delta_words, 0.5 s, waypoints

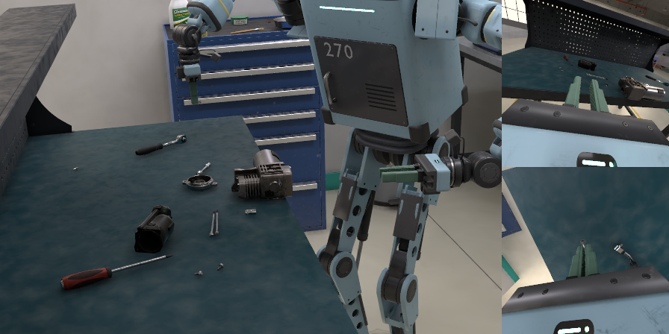R -212 584 2259, 4 100 1, 20 0 -98, 3. L 258 555 1432, -100 0 -2, -2 1 100, 18. Base. Camera 697, -2 34 94, 100 5 0

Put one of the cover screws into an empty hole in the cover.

R right 0 tipaway 0 close 3 L right 0 tipaway 0 B482516336
